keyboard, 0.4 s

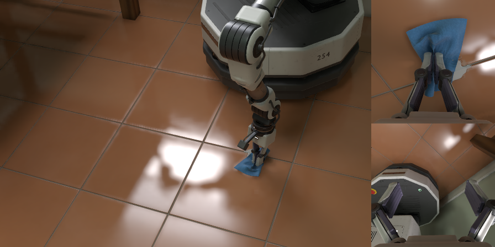R -278 806 1727, 0 100 0, -40 0 92, 96. L 105 1385 1158, -12 99 -12, -70 0 71, 2. Camera 1403, -6 72 69, 100 9 0

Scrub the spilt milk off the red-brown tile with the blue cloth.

L> a31 w52 j1 x2
